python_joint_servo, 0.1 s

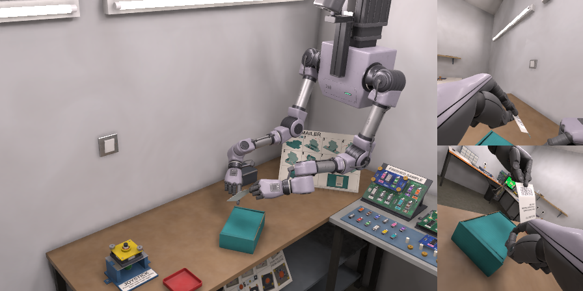R joints 19 -7 68 38 -59 -65, 564 -78 104, 14 19 -97, 57 79 24, 0, tips 32 78 95, 26 110 121, 5 40 64, -11 38 59, -27 36 54. L joints 9 -5 89 57 -41 -16, 591 72 234, 31 -76 -57, -91 -6 -42, 0, tips 10 -44 123, 20 -45 124, 5 -43 69, -11 -41 61, -27 -38 56. Torso joints 725. Base. Camera 1508 1339 1119, -47 -79 -40, -86 50 2
right.servo_j([0.338, -0.125, 1.188, 0.663, -1.034, -1.137])
right.gripper.move(0.000)
right.move_thumb(0.032, 0.078, 0.095)
right.move_index(0.026, 0.110, 0.121)
right.move_middle(0.005, 0.040, 0.064)
right.move_ring(-0.011, 0.038, 0.059)
right.move_little(-0.027, 0.036, 0.054)
left.servo_j([0.151, -0.079, 1.558, 0.990, -0.708, -0.285])
left.gripper.move(0.000)
left.move_thumb(0.010, -0.044, 0.123)
left.move_index(0.020, -0.045, 0.124)
left.move_middle(0.005, -0.043, 0.069)
left.move_ring(-0.011, -0.041, 0.061)
left.move_little(-0.027, -0.038, 0.056)
torso.move(0.725)
base.move(0.000, 0.000, 0.000)

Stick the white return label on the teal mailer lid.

right.move_ring(-0.012, 0.037, 0.060)
left.servo_j([0.115, -0.086, 1.521, 1.051, -0.602, -0.242])
left.move_thumb(0.015, -0.041, 0.124)
left.move_index(0.020, -0.050, 0.125)
left.move_middle(0.005, -0.044, 0.072)
left.move_ring(-0.012, -0.040, 0.064)
left.move_little(-0.027, -0.038, 0.058)
